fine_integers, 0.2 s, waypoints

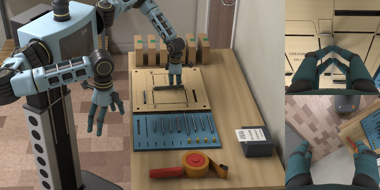R 437 -254 1168, 0 0 -100, 0 100 0, 112, tips 19 -66 131, 19 66 131, -19 66 131, -19 -66 131. L 306 472 849, 0 0 -100, 56 -83 0, 0, tips 19 6 130, 19 -6 131, -19 -6 131, -19 6 130. Base. Camera 1151 -1137 2056, -44 69 -57, 85 53 -2
43742,-25406,116832,3,-31392,4,11170,1858,-6585,13116,1857,6569,13122,-1857,6569,13122,-1857,-6569,13122,30646,47211,84921,-29999,-9278,71,0,1860,638,13015,1857,-572,13094,-1857,-582,13070,-1857,643,13033,0,0,0

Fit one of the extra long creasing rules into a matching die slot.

43732,-25400,116838,11,-31398,-6,11170,1858,-6583,13117,1857,6567,13123,-1857,6567,13123,-1857,-6567,13123,30542,47195,84536,-30002,-9280,78,19,1860,-818,12226,1857,1765,11636,-1857,1706,11673,-1857,-1651,11633,0,-14,0
